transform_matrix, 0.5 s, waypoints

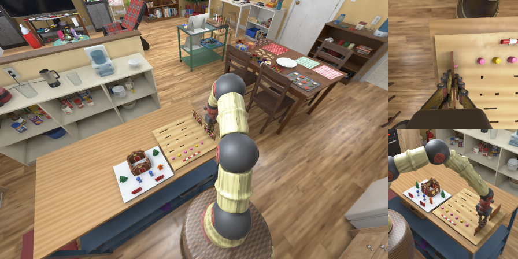R 548 -373 937, 0 0 -100, 6 100 0, 5. Base. Camera 41 142 1847, 50 -36 -78, -58 -81 0
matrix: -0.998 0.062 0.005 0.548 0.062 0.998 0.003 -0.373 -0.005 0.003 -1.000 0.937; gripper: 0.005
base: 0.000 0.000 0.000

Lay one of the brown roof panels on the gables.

matrix: -0.998 0.062 0.006 0.548 0.062 0.998 0.001 -0.372 -0.006 0.001 -1.000 0.948; gripper: 0.000
